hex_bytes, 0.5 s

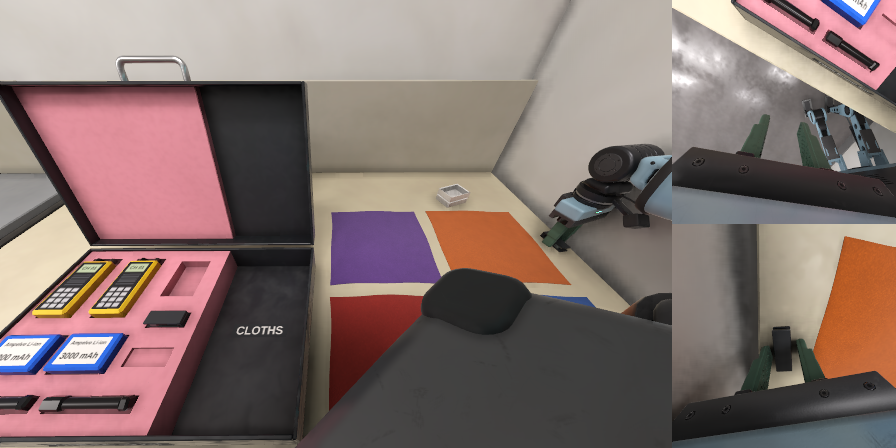R 560 410 399, 2 100 0, -95 2 -30, 35. L -376 262 -83, 0 100 1, 97 0 26, 40. Base. Head -40 42. Camera 426, 0 67 74, 100 0 0

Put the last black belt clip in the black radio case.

8007FF8007E57F9800FFF800800800800800800A39800800800800800
